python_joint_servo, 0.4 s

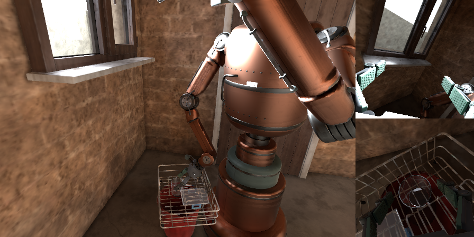R joints 31 23 -115 68 1 -76 -19, 357 -248 364, 48 -44 -76, -68 -73 0, 113. L joints 59 39 -7 94 -63 71 -27, 545 34 1298, 1 -100 -8, -99 -2 15, 138. Torso joints 343. Camera 885 554 1182, -50 -78 -38, -85 53 2
right.servo_j([0.549, 0.395, -2.007, 1.194, 0.014, -1.321, -0.334])
right.gripper.move(0.113)
left.servo_j([1.032, 0.677, -0.116, 1.646, -1.099, 1.238, -0.477])
left.gripper.move(0.138)
torso.move(0.343)

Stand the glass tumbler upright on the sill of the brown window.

right.servo_j([0.535, 0.367, -2.013, 1.107, 0.013, -1.259, -0.327])
